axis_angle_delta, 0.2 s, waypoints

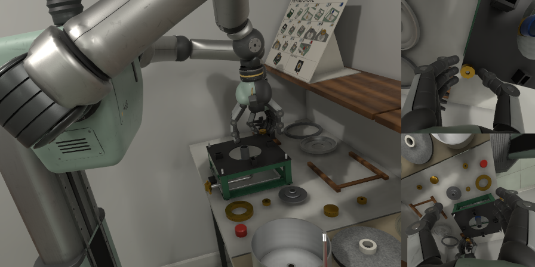R 409 146 1094, 0 0 -100, -100 5 0, 99, tips 0 -59 145, 23 58 147, 0 58 147, -23 58 147. L 462 540 925, 0 0 -100, -91 -41 0, 35, tips 0 27 145, 23 -25 146, 0 -26 147, -23 -25 147. Base. Camera 338 -659 1448, -9 92 -38, 99 3 -17

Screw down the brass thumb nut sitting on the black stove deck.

right position: 0.0 0.0 0.0; gripper: 10.0; thumb: 0.0 0.0 0.0; index: 0.0 0.0 0.0; middle: 0.0 0.0 0.0; ring: 0.0 0.0 0.0
left position: 0.0 0.0 0.0; rotation: 0.00 0.00 1.00 41.3; gripper: 3.5; thumb: 0.0 0.0 0.0; index: 0.0 0.0 0.0; middle: 0.0 0.0 0.0; ring: 0.0 0.1 0.0
base: 0.0 -0.1 0.0
